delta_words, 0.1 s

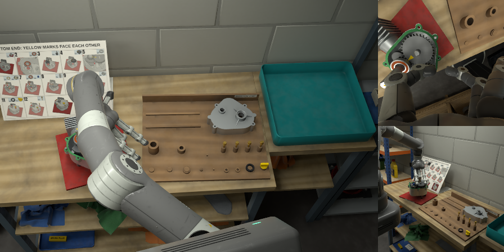R -217 1265 752, 12 99 -3, 92 -13 -38, 19, tips 0 -22 158, 30 125 157, 0 20 160, -30 124 157. Base. Camera 1441, 4 84 54, 100 -4 0

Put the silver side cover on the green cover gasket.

R up 5 tipaway 0t500500500i500500500m500500500r500500500
